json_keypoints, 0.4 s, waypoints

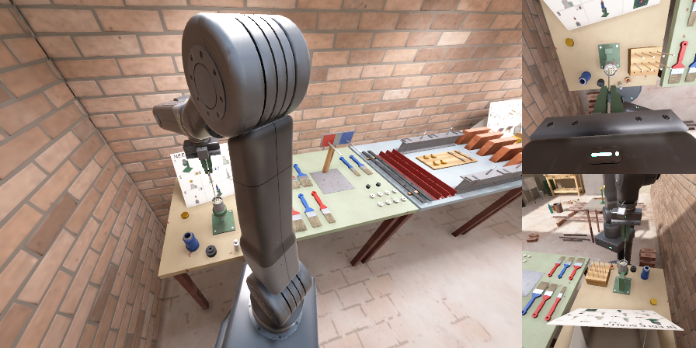R 362 299 357, 0 0 -100, 42 -91 0, 5. Base. Camera -87 17 768, 74 14 -66, 19 -98 0
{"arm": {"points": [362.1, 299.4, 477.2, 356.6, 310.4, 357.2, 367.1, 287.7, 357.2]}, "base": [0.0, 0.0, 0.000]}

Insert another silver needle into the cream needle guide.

{"arm": {"points": [361.8, 299.7, 386.4, 357.2, 308.3, 266.3, 365.6, 290.1, 266.4]}, "base": [-0.2, -0.2, 0.000]}
